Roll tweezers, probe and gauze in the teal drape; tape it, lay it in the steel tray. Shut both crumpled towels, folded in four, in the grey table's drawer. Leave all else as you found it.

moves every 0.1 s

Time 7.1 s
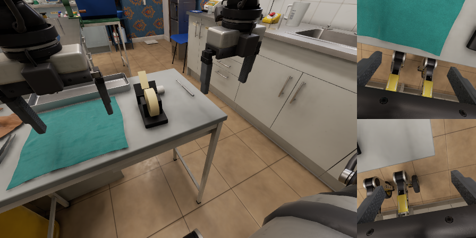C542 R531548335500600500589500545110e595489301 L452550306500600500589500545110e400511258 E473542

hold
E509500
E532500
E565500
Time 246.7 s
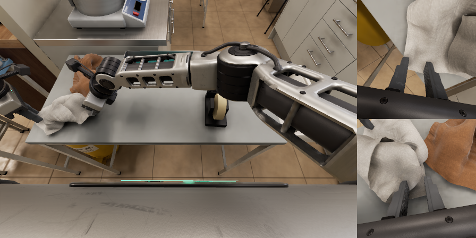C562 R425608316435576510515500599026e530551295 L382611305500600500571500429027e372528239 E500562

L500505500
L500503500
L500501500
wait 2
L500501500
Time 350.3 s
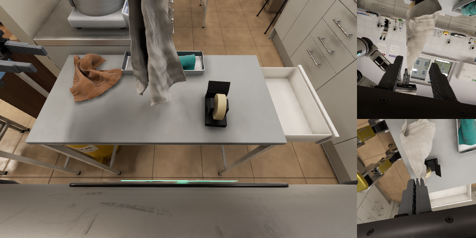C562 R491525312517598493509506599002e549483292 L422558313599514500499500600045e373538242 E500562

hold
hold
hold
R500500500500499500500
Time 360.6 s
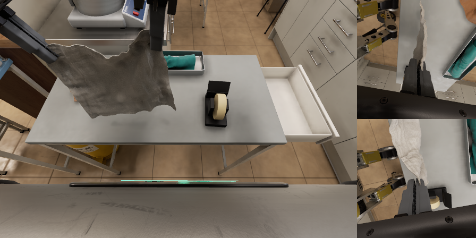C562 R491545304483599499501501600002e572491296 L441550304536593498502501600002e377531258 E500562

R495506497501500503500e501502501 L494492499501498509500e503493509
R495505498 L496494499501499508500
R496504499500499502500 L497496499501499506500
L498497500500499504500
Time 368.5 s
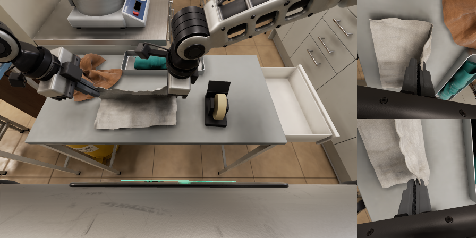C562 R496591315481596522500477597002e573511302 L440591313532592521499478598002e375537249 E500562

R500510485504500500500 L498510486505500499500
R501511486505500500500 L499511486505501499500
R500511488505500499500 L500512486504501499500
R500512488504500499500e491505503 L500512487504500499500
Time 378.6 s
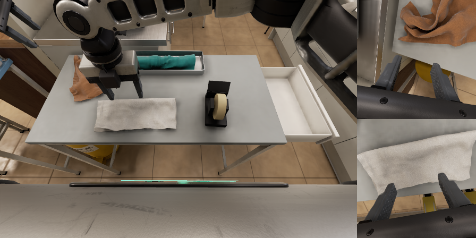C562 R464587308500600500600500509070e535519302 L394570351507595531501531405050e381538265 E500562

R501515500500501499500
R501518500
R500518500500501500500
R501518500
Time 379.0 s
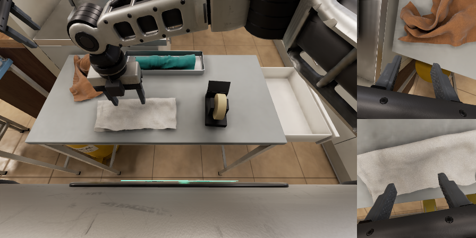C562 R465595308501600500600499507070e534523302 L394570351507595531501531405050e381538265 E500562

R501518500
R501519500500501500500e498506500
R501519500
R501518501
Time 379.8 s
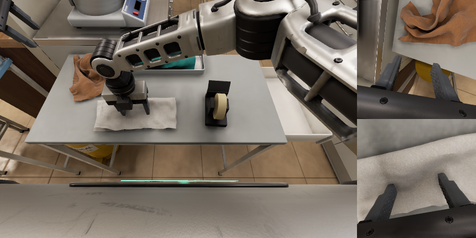C562 R465610308501600500600499506070e533531301 L394570351507595531501531405050e381538265 E500562

R501506500
R500503500
hold
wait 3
R500501501
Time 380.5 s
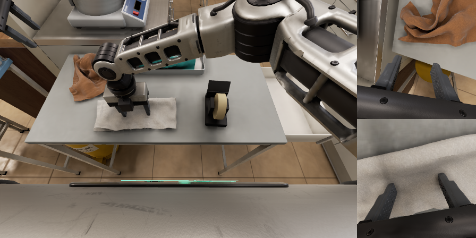C562 R465611308501600500600499506070e533532301 L394570351507595531501531405050e381538265 E500562

R500502501
R500502500
R500502500500500500490
hold
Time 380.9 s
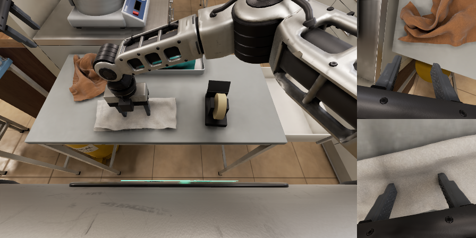C562 R465612309500600500600500506070e532533301 L394570351507595531501531405050e381538265 E500562

R500502500
hold
R500503499500500500492
hold
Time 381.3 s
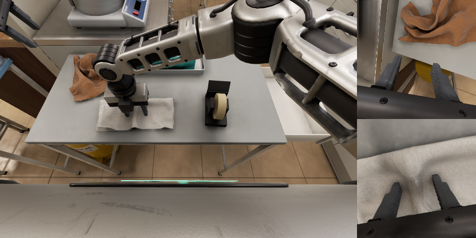C562 R465612309500600500600500506052e532533301 L394570351507595531501531405050e381538265 E500562

hold
hold
R501503500499500500491
hold
hold
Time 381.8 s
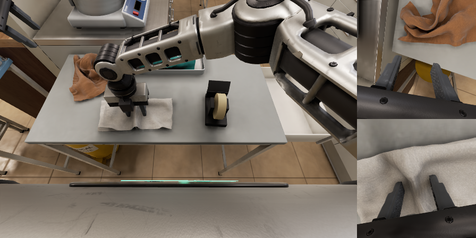C562 R465612309500600499600500506044e533533301 L394570351507595531501531405050e381538265 E500562

hold
R501504500500500499492
hold
R501503499500500500497
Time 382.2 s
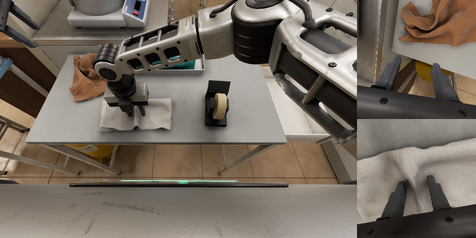C562 R465612309500600500600500506033e532533301 L394570351507595531501531405050e381538265 E500562

hold
R500503500500501500494
hold
R501504500500500499497
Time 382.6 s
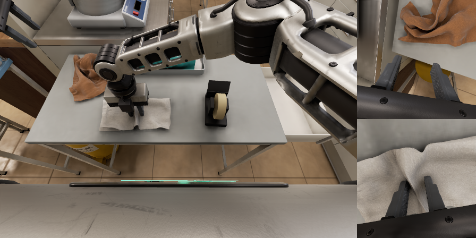C562 R465612309500600500600500505027e533533301 L394570351507595531501531405050e381538265 E500562

hold
R501503500499500500493
hold
R501504499500500500500
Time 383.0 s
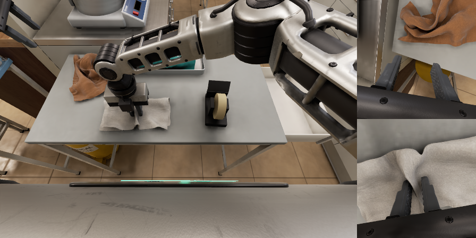C562 R465612309500600499600500505018e533533301 L394570351507595531501531405050e381538265 E500562

hold
R501503500500500499491
hold
R501504500
hold
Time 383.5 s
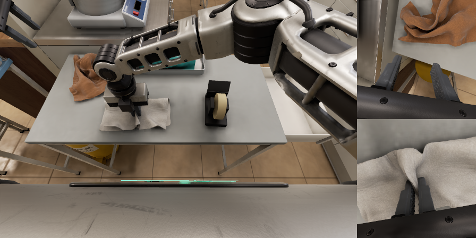C562 R465612309500600500600500505008e532533301 L394570351507595531501531405050e381538265 E500562

R501504500500500500495
hold
hold
hold
R501503500
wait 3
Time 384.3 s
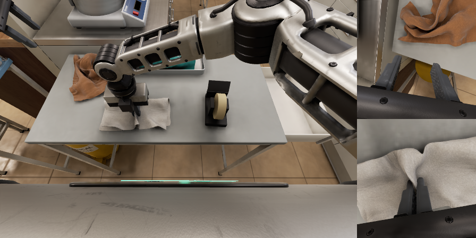C562 R465612309500600500600500505003e533533301 L394570351507595531501531405050e381538265 E500562

R500499500
R501498500
R501493499
R501488499
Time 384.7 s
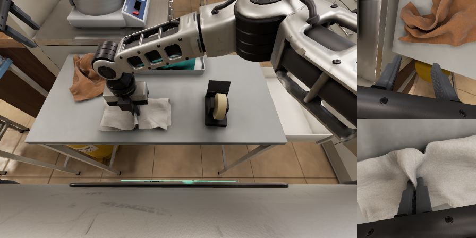C562 R465610308500600500600500505003e533532301 L394570351507595531501531405050e381538265 E500562

R501485500
R502485500
R501485500
R501485500
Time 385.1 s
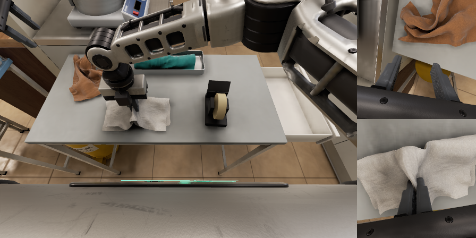C562 R466603308500600500600500505003e535528302 L394570351507595531501531405050e381538265 E500562

R501485500
R501486500
R501490500
R501493500
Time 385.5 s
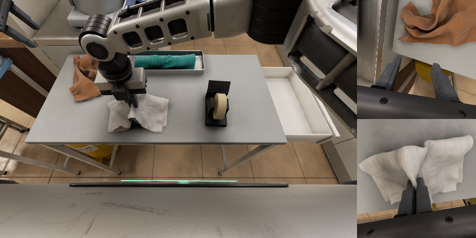C562 R466598308500600500600500505003e536525302 L394570351507595531501531405050e381538265 E500562

hold
hold
hold
R499497500
R500494500
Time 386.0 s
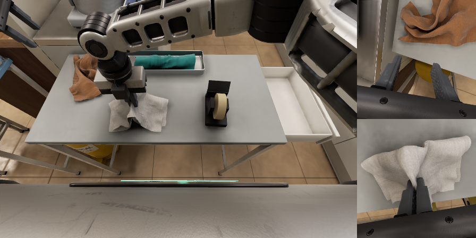C562 R466597308500600500600500505003e536524303 L394570351507595531501531405050e381538265 E500562

R500491500
R500489500e502492500
R501485500e502489500
R501481500e503489500
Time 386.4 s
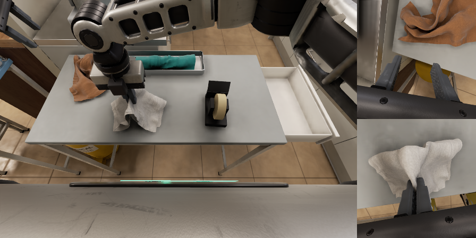C562 R467593308500600500600500505003e537521303 L394570351507595531501531405050e381538265 E500562

R501477500e504488500
R502474501e505486500
R503472501e506484499
R504470501499499500500e506485499
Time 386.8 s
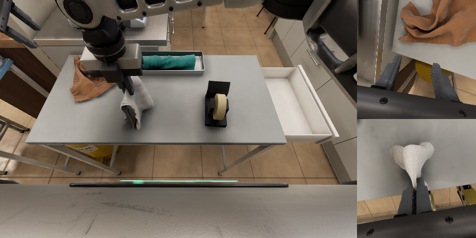C562 R467581309500600500600500505003e539515303 L394571351507595531501531405050e381539265 E500562

R506471502500496500500e509485499
R510473504501493501500
R517474506502489501500
R525475510503486500500
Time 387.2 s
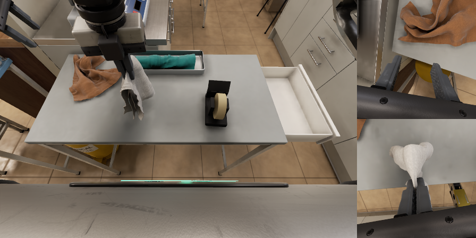C562 R471569310499600501599501513003e545508303 L394570351507595531501531405050e381538265 E500562

R532477513503484500500
R537480514502484500500
R538486514502484501500e540493498
R538491514503484500500
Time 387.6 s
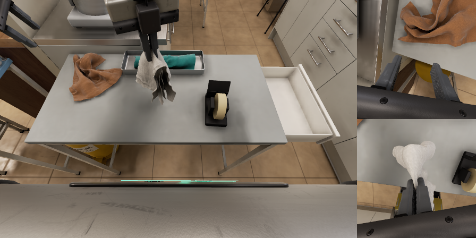C562 R488559316497600505592501540003e561505303 L394570351507595531501531405050e381538265 E500562

R538495514503486499500
R537499513503487498500
R538501513503487497500
R539500513504487497500
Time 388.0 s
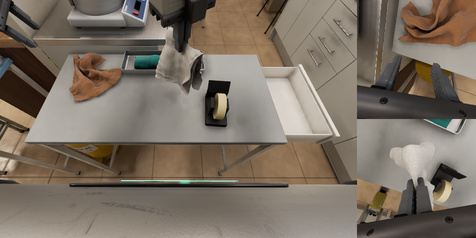C562 R505558322498600510581496558003e576506300 L394570351507595531501531405050e381538265 E500562

R539500514504488497500
R540500514503488497500e530501488
R541500514503487497500
R541500514504487497500
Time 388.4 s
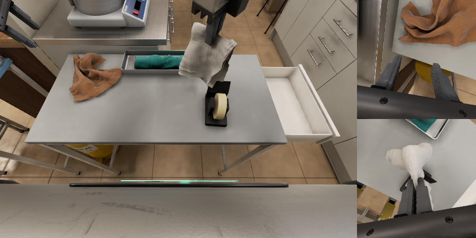C562 R523558329499599515568490572003e591507295 L394570351507595531501531405050e381538265 E500562

R540501514504488497500
R540500514504488497500
R540500514504487497500
R540500514503487497500e524503481
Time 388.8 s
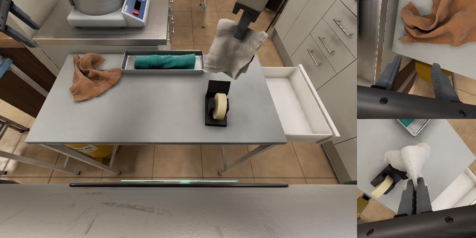C562 R541558335500598521552483583003e603510288 L394570351507595531501531405050e381538265 E500562

R540500514503488497500
R539500514504489497500
R539503514505491497500
R540504514505492497500
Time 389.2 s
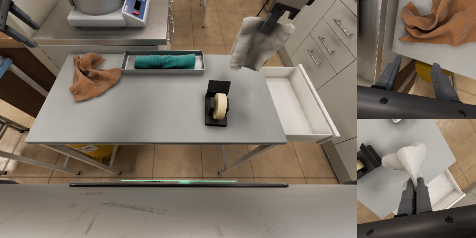C562 R558558341500596526537476590003e612513279 L394570351507595531501531405050e381538265 E500562

R541506514504492496500
R540507515504492497500
R539509515504492497500e512505484
R539510514505492497500e511503484
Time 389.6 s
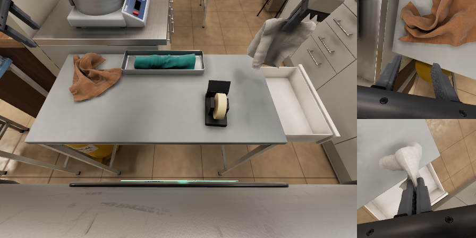C562 R576562348500595532525469592003e618516272 L394570351507595531501531405050e381538265 E500562

R538510514505492497500e509506487
R536511515504492497500
R534512516504492497500
R532512516505493497500
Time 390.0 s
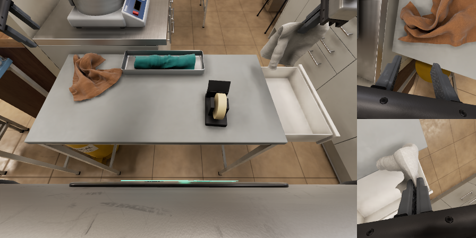C562 R593567355500592538512462592003e622519268 L394570351507595531501531405050e381538265 E500562

R529514515505494497500
R525515514505496498500
R521516513505497498500
R518515512504497498500
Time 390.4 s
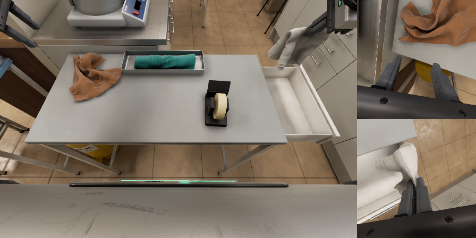C562 R604573361500589545504455589003e622523267 L394570351507595531501531405050e381538265 E500562

R514514510503498499500
R510512508503498499500
R508509506
R507507505501499500500
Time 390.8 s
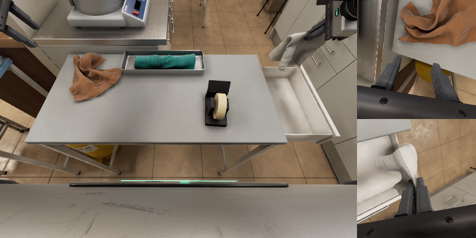C562 R609579365500588548501452588003e622525268 L394570351507595531501531405050e381538265 E500562

R505505504501499500500
R503504503
R502502502501500500500
hold
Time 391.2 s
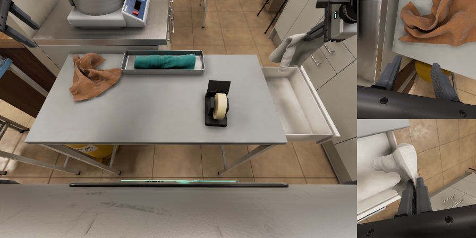C562 R611581367499587549500451587003e622526268 L394570351507595531501531405050e381538265 E500562

R500500499
hold
hold
hold
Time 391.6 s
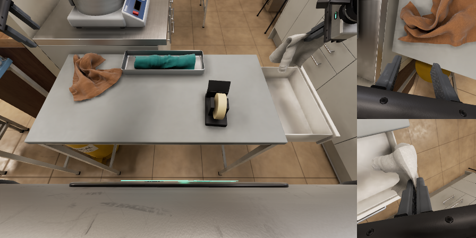C562 R611581366499587550500450587003e622526268 L394570351507595531501531405050e381538265 E500562

hold
hold
hold
hold
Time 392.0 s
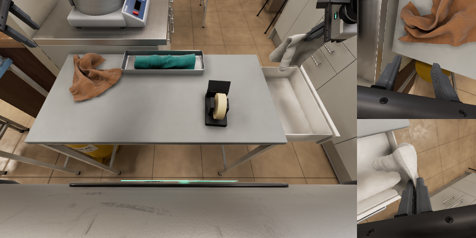C562 R611581366499587550500450587003e622526268 L394570351507595531501531405050e381538265 E500562

R500500502
R500500504501500500500
R500500505
R500500507502500499500
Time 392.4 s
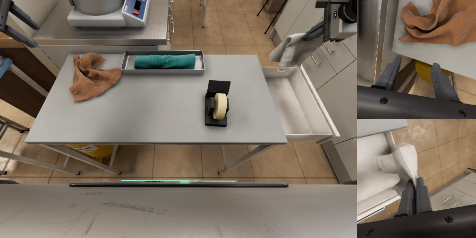C562 R611581368499586550500450586003e621526269 L394570351507595531501531405050e381538265 E500562

R500500510
R500501512503500500500
R500502515504500500500
R500503517504500500500e493500511
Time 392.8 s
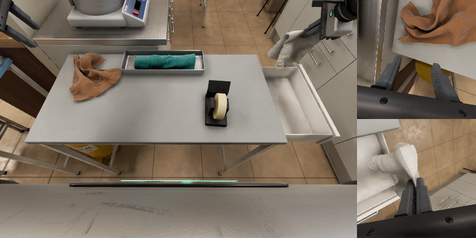C562 R611581373500584554500446584003e619527272 L394570351507595531501531405050e381538265 E500562

R499504519504500500500
R500505520505500499500
R500508520505500499500
R500508521506500500500
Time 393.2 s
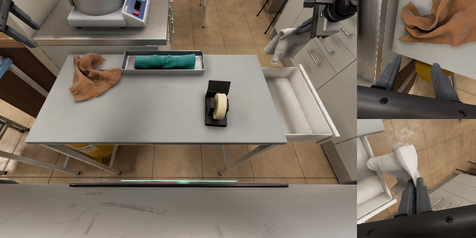C562 R611584382500581559499441581003e615529278 L394570351507595531501531405050e381538265 E500562

R500511521506500500500
R501514520505500500500
R500517515505500500500
R500519508505500500500
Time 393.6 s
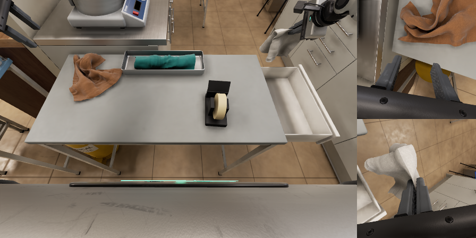C562 R611590390500576565500435576003e609534283 L394570351507595531501531405050e381538265 E500562

R501521502
R500522498502500500500
R500519494
R500516490
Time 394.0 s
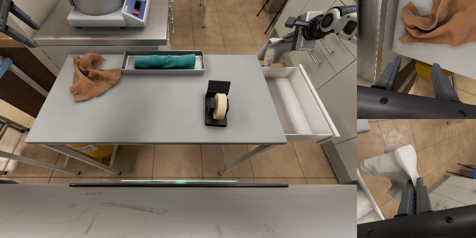C562 R611599390500573568500432573003e609539283 L394570351507595531501531405050e381538265 E500562

R501513484e511498489
R500511479
R500510477
R499511478
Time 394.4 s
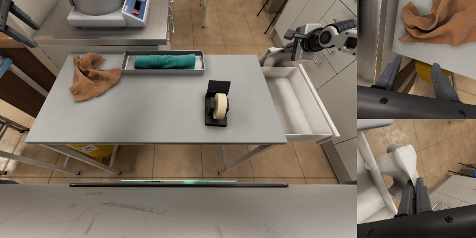C562 R611605381500573568500432573003e615538277 L394570351507595531501531405050e381538265 E500562

R500512480
R500513481
R500514481
R500514482
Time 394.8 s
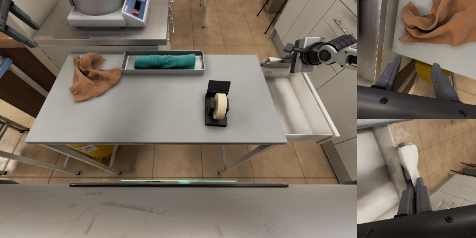C562 R611610373500573568500432573003e619538271 L394570351507595531501531405050e381538265 E500562

R500513482
R500513481
R500514482499500500500
R500514482
